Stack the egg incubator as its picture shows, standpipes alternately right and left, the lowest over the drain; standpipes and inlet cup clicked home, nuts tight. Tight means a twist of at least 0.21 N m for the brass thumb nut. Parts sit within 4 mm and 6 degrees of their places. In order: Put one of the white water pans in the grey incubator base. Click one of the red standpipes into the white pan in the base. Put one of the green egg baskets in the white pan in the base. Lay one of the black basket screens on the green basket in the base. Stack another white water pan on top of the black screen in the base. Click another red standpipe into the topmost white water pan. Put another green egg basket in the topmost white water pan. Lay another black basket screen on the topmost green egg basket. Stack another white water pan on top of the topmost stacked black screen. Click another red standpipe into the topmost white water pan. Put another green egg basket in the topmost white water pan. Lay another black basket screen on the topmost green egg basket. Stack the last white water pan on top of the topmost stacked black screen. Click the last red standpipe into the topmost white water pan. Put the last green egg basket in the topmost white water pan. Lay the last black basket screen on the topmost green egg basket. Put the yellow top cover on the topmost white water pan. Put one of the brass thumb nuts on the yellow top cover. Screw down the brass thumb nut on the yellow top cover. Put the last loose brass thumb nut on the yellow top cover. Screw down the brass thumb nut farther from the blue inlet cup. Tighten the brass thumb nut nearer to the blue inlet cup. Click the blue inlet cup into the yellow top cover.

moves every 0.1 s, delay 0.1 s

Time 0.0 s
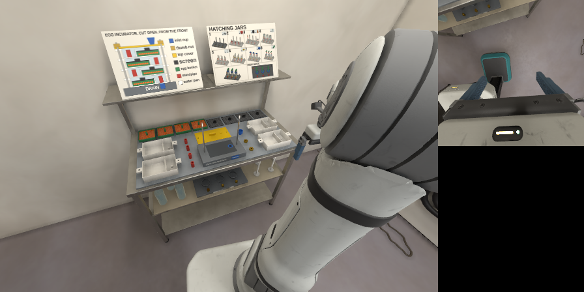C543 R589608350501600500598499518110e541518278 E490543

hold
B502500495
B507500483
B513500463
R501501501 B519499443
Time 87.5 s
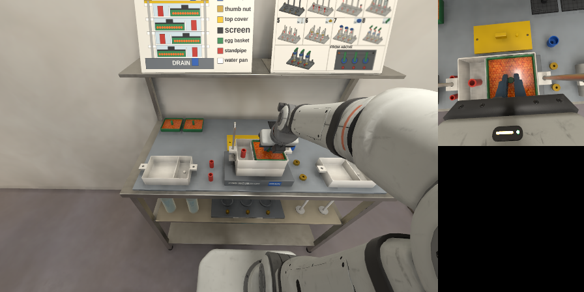C543 R553610362500587549600499500012e543518251 E501543

R500510499
hold
R500501500
hold
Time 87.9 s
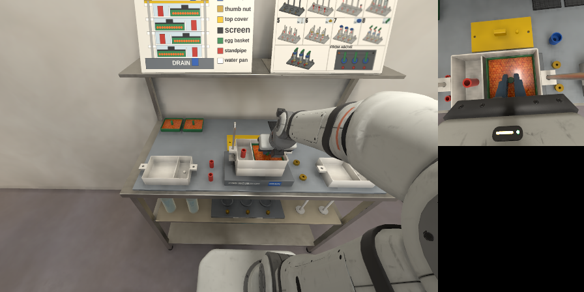C543 R553613362500587549600500500012e543518253 E501543

hold
hold
R500500500500500500514
R500500500500500500512
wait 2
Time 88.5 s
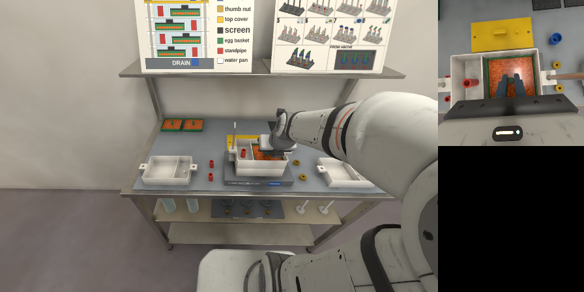C543 R553613362500587549600499500023e543518253 E501543

hold
hold
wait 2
R500487493
R500474487499500500505
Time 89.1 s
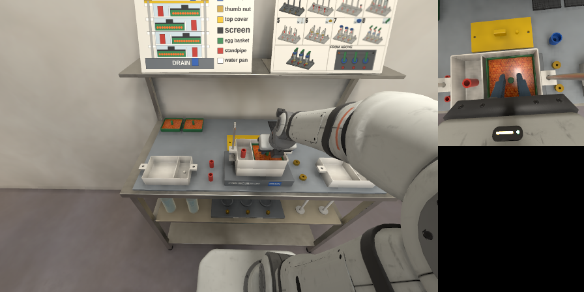C543 R553612361500587549600499500024e543518251 E501543

R501465490495500500500
R502467501490500500500
R507468520487500500500
R511469533488500500503
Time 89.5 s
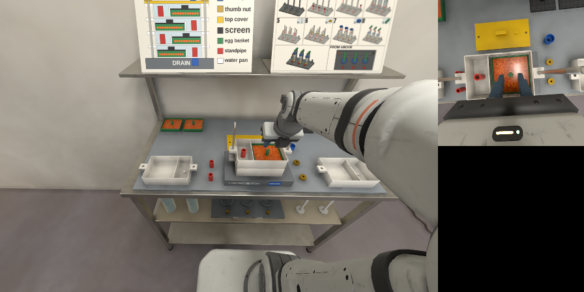C543 R553599360501591541600499500029e542519247 E501543

R516478545491500501500
R519490550494500501504
R522502552
R523509552501500499503
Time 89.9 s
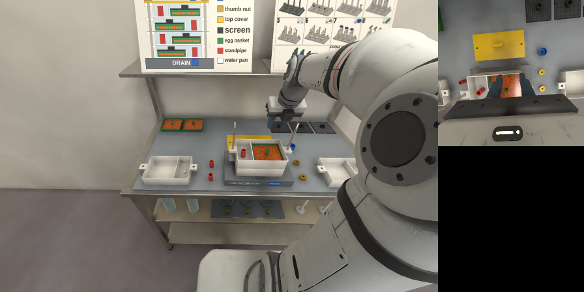C543 R561592380500596530600500500036e546518274 E501543

R524515551504501499500
R525518550506501500503
R527522548508500500500
R528525546509500500500
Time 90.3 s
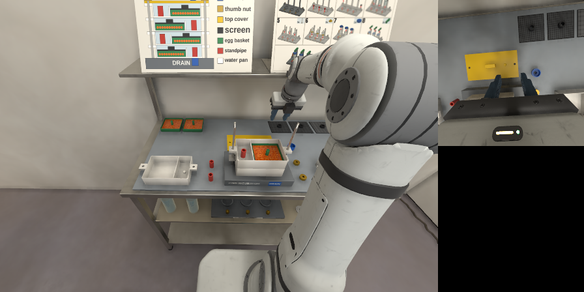C543 R571599401500594535600500499042e551522292 E501543

R528529543509500499500
R528531542509501499500
R527532541508501499500
R527533540508501500500
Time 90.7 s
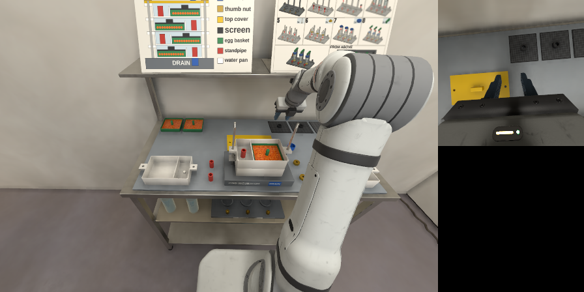C543 R581609416501590544600500499042e555527304 E501543

R525535539506500500500
R524535538504500500500
R518534533
R512531526
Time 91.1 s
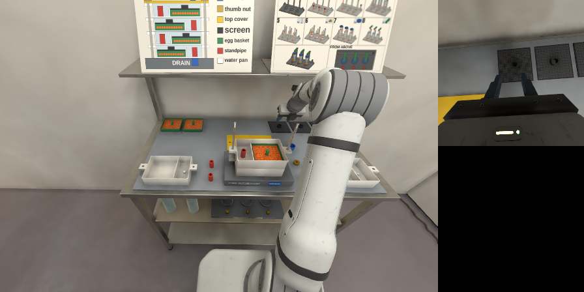C543 R591625433500587550600500499042e564539323 E501543

R506520515
R502509507
hold
R500500500
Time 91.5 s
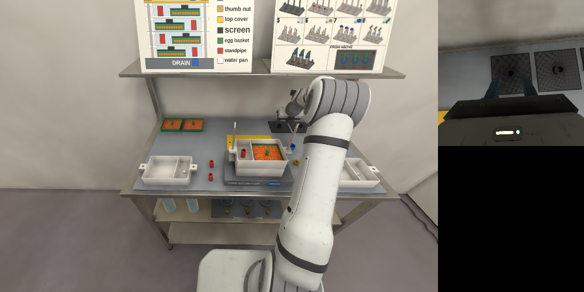C543 R593631438500586550600500499042e565544328 E501543

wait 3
R500506505
R500513510
R500517512
R500515509
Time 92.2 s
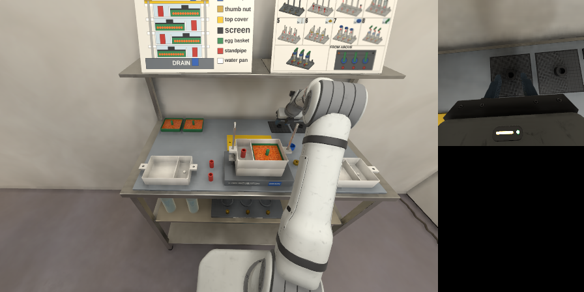C543 R593633440500586550600500499042e566545330 E501543

R500510506500499500500
R500506503
R500502501
R500500500
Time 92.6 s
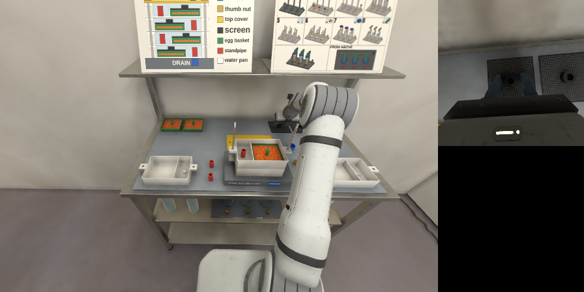C543 R593638442500587550600500500042e566549333 E501543

R500500500500500500460
R500500500500500500460
R500500500500500500460
R500500500500500500461
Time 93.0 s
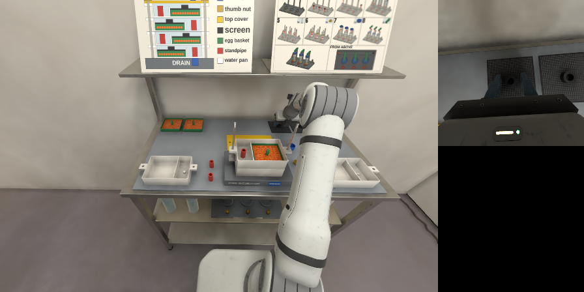C543 R593638443500587550600500500034e566549333 E501543

hold
hold
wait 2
R497485496501500500500
R494470492502500500500
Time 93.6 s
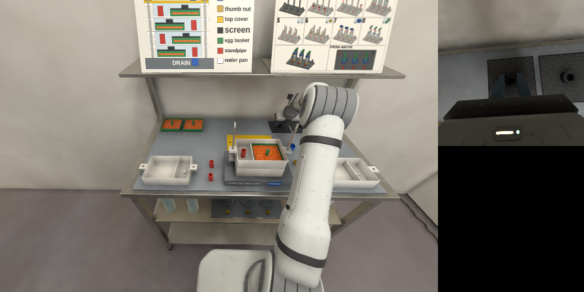C543 R593638442500587550600500500025e566548332 E501543

R489463484504500500500
R486470480503500500500
R489483485502500500500
hold
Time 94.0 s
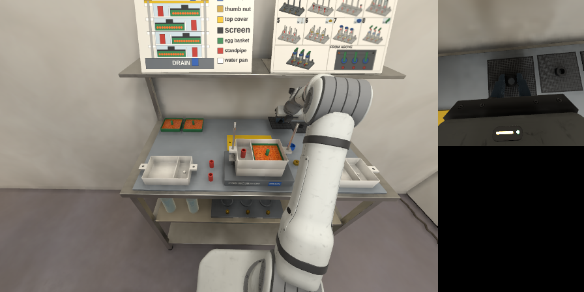C543 R588625436500584554600500500025e562539323 E501543

hold
hold
R491489487501500500500
R481479474
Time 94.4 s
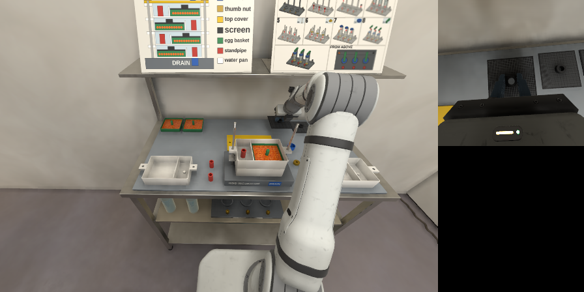C543 R588625436500584554600500500025e562539323 E501543

R472472464
R470474462
R469477461499500500500
R468477460498500500500
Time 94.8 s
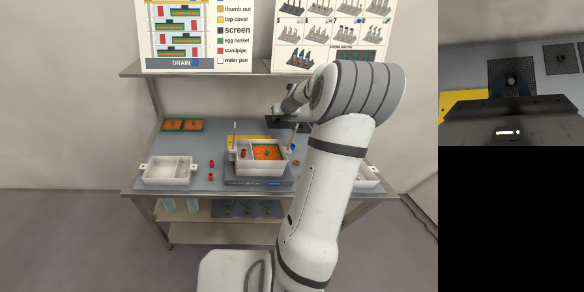C543 R578616423500583555600500500025e556529309 E501543

R467478459497500500500
R468479459496500500500
R470479458496500501500
R472478456496500501500
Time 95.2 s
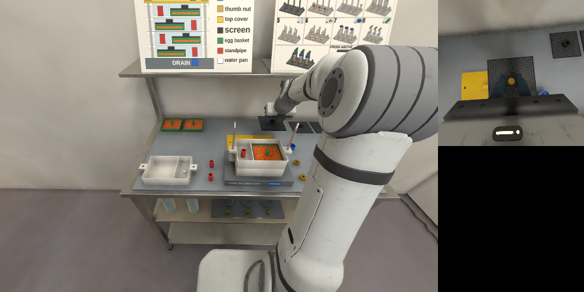C543 R564606405501585552600499500025e548520287 E501543

R475479455
R477480453497500500500
R482484450
R486489448
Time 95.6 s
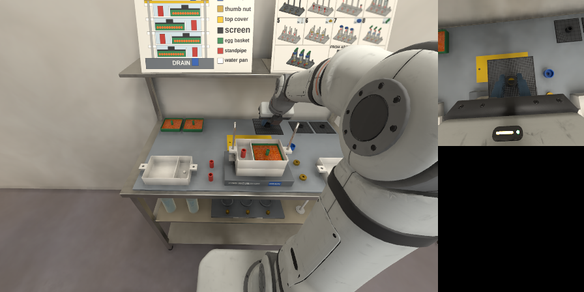C543 R555598389501587550600500499025e545518272 E501543

R494500448
R500510452500499500500
R503518466
R503519481501500500500
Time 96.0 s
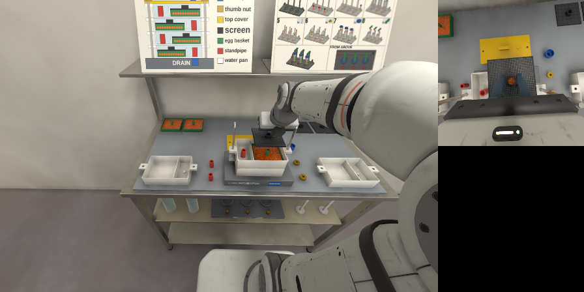C543 R552599366500587550600500500025e542518249 E501543

R502514493
R502507497
hold
hold
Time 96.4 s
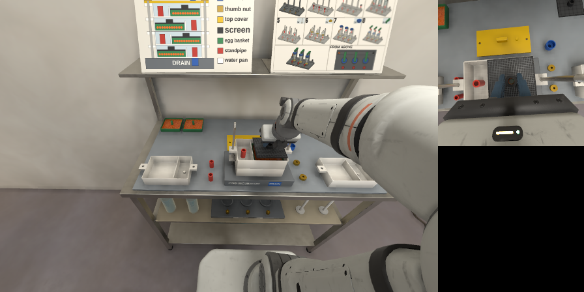C543 R553604363500586550600500500025e542518248 E501543

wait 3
R499502500
R499505500
R499508500
R499510500
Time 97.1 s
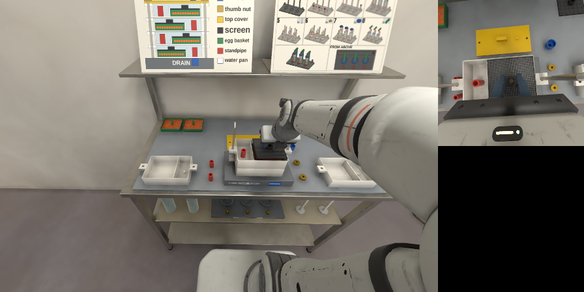C543 R553605363500587550600500500025e542518249 E501543

R500512500
R500512500
R500508500
R500504500
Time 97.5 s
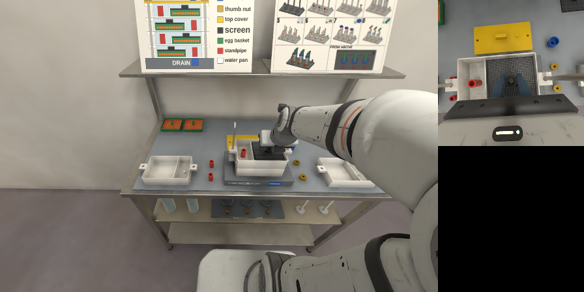C543 R553610363500587550600500500025e543518251 E501543

hold
hold
hold
R500499500500500500514
R500500500500500500510
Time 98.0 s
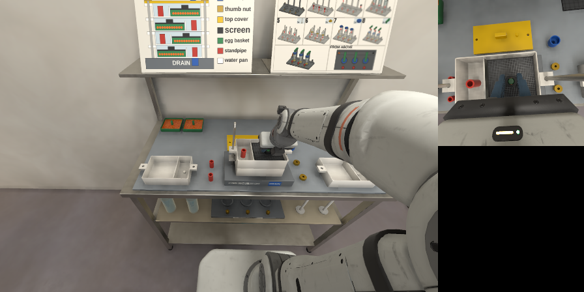C543 R553610363500587550600500500025e543518251 E501543

R500500500
hold
hold
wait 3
R500486497
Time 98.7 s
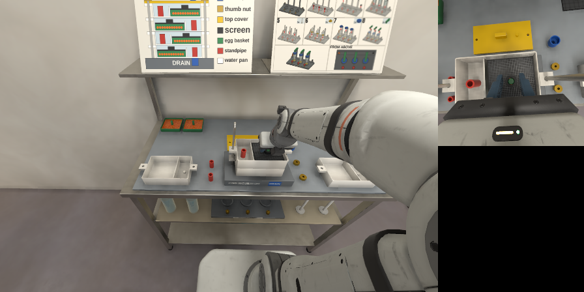C543 R553610363500587550600500500035e543518251 E501543

R498474494499500500503
R490468489498500500500
R480472487496500500497
R466477485494500500500
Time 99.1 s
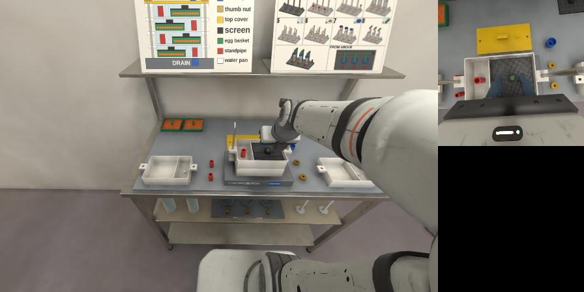C543 R550601360500587549600500500038e543519243 E501543

R455484484492500500492
R448494486492500501500
R446503489492500501500
R446510492492500500500
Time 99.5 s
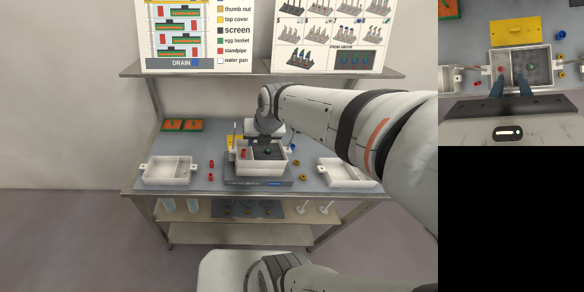C543 R535595354501591541600500499030e547520241 E501543

R446514495492500500496
R445515497492500501500
R445515499492499501500
R445514502492499501500
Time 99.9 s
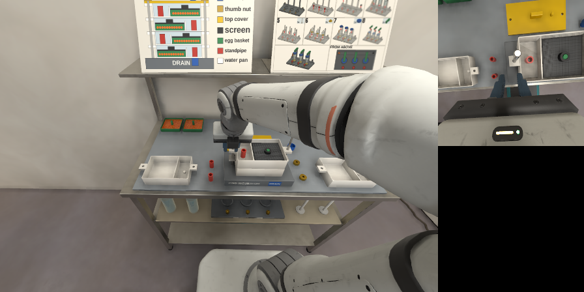C543 R510600352501595530600499499026e548518256 E501543

R446514505492500501500
R446513507491500501500
R446513508491500501503
R447516508491500501500
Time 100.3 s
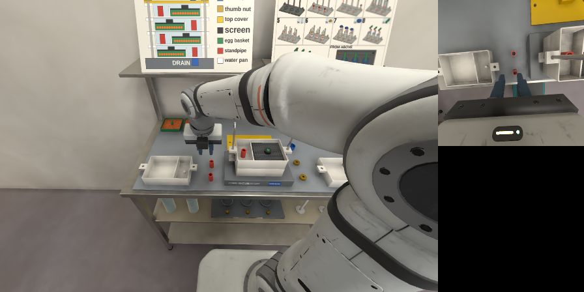C543 R489605354501598519600499499026e537518273 E501543

R448520508492500501500
R452527507492500501500
R457532505491500501495
R469534503492500501500
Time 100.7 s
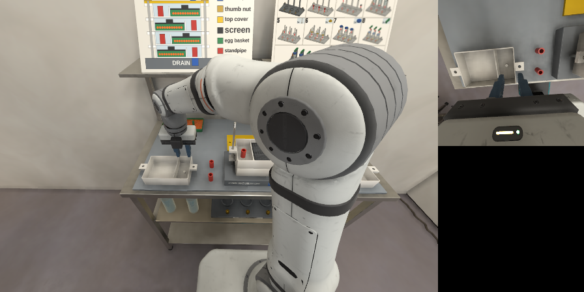C543 R469614357501600507600499499029e522523288 E501543

R481531502494500501500
R491520500
R496509500
hold
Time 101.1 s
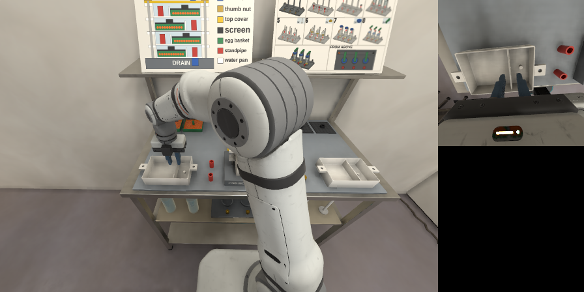C543 R461624357500600500600500499024e517526294 E501543

R501501500
hold
R500500500
hold
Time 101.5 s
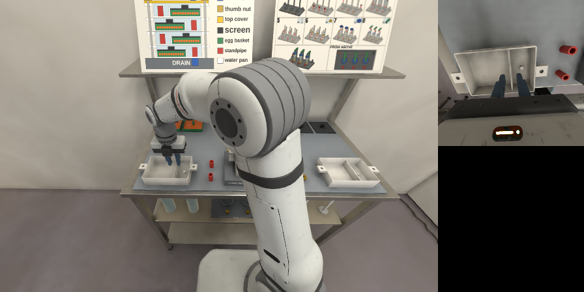C543 R461624357500600500600500499024e516526294 E501543

hold
hold
R500513501
R499526501500499500500
R499533501
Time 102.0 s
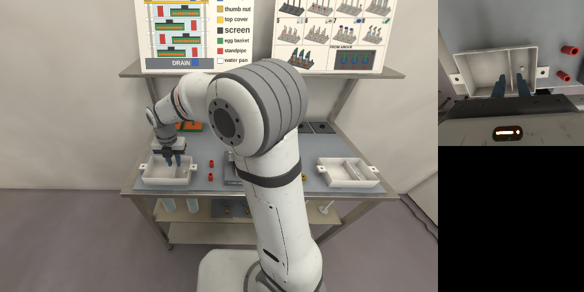C543 R461630358500600500600500499024e515527296 E501543

R500528500
R501520500500500500500
R500511500
R500504500
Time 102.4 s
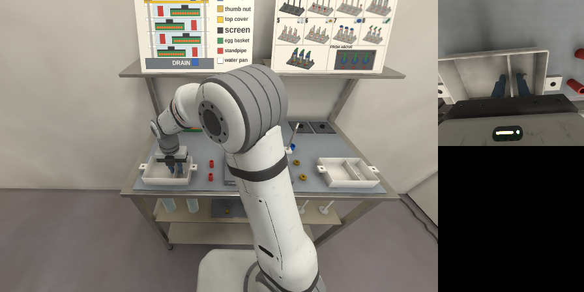C543 R461638358500600500600500500024e512530299 E501543

hold
R500500500
R500500500500500500476
hold
hold
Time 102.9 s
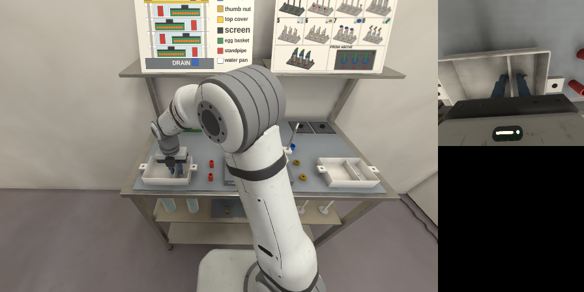C543 R461639358500600500600500500020e512530299 E501543

hold
hold
hold
hold
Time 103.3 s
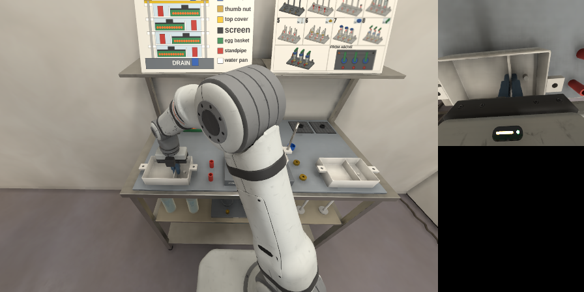C543 R461639358500600500600500500004e512530299 E501543

hold
R501486501
R503473501
R508464501
R511467501
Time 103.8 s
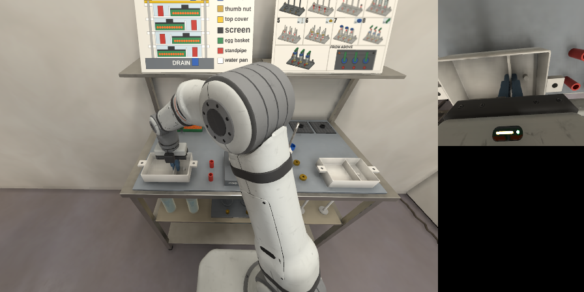C543 R462632358500600500600500500004e514528298 E501543

R508479501
hold
R500499500
hold
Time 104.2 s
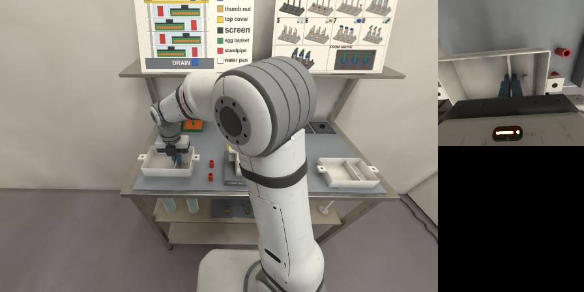C543 R465625358500600500600500500004e518526294 E501543

hold
hold
R508483501
R518466502
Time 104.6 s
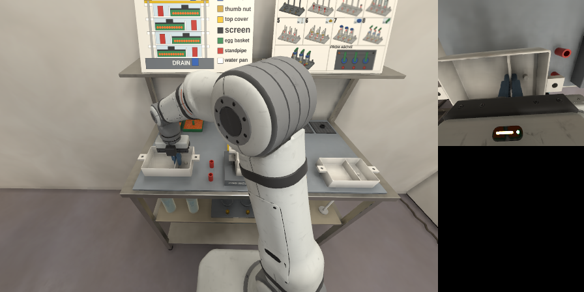C543 R466623358500600500600500500004e519525293 E501543

R525453503
R527453503
R526453504
R528452504
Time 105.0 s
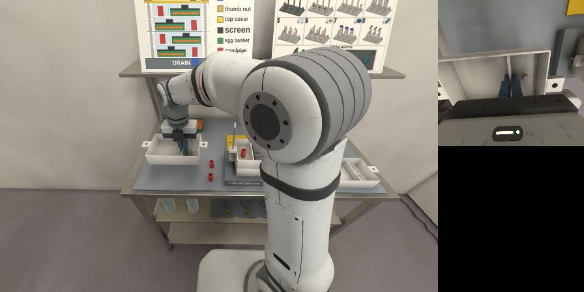C543 R475607359500600500600500500004e526522288 E501543

R528452503
R528453503
R530454503
R532456504
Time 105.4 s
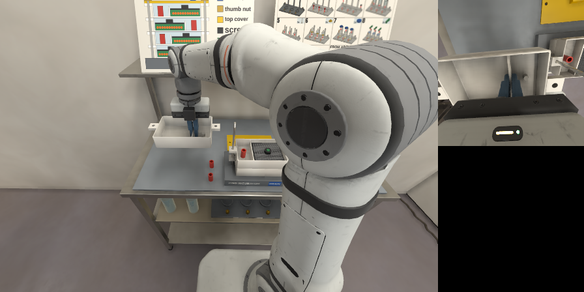C543 R488585361500600500600500500004e534519281 E501543

R536459504500499500500
R540464504
R545471504
R549478505
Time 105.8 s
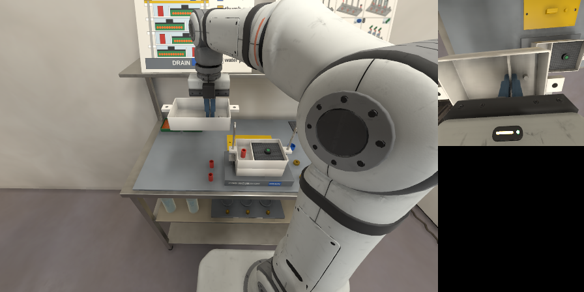C543 R504571362500600500600500500004e539518277 E501543

R552484505
R554488505
R555491504
R555494503
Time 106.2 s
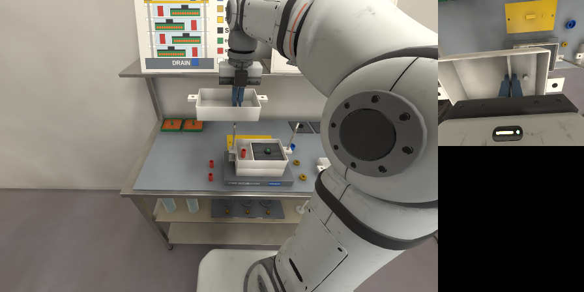C543 R525565364500600500600500500004e542518274 E501543

R555498502
R554502499
R546509495
R535516493501500499500
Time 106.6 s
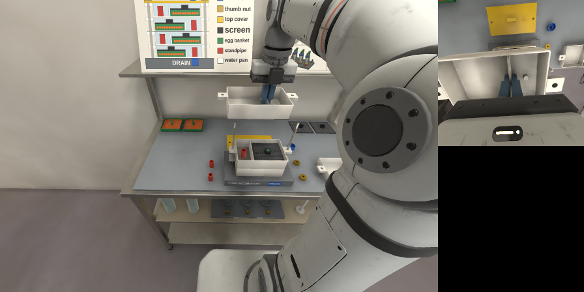C543 R546566363500600500600500500004e544518272 E501543

R521526493
R511533494
R505534496
R502528498
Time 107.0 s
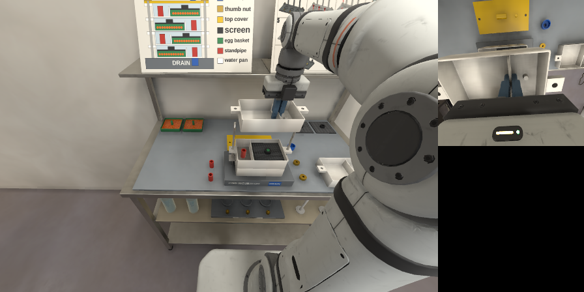C543 R552578361501600501600499500004e544517269 E501543

R500518499
R500508499
hold
hold
